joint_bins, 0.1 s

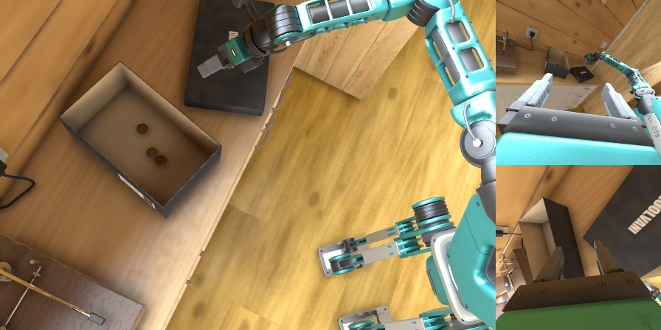R joints 26 92 -31 93 -100 49 72, 480 -571 172, 58 -14 -80, -76 -44 -48, 58. L joints 38 47 -7 131 -76 62 9, 374 101 394, 29 -94 -18, -88 -33 34, 94. Torso joints 191. Camera 630 -66 1120, -17 -27 -95, -96 24 10

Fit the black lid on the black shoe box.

137 138 102 124 161 107 111 159 129 128 128 128 128 128 129 255 127
